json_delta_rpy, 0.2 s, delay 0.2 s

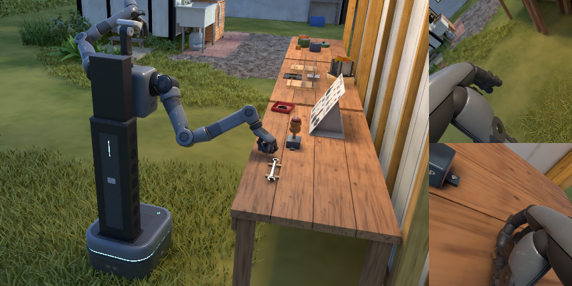R -8 -783 858, -1 -2 -100, -29 -96 2, 5, tips 17 30 108, 25 59 109, 6 45 65, -13 42 58. L 577 184 1253, 0 0 -100, -100 -1 0, 96, tips 17 13 122, 29 -106 123, 6 -107 125, -18 -107 121. Base. Camera -1837 -1077 1719, 87 27 -41, 31 -95 4

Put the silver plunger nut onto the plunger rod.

{"right": {"position": {"x": 13.4, "y": -9.4, "z": 31.2}, "rotation": {"roll": 0.2, "pitch": 0.2, "yaw": 4.9}, "grip": 0.00}}
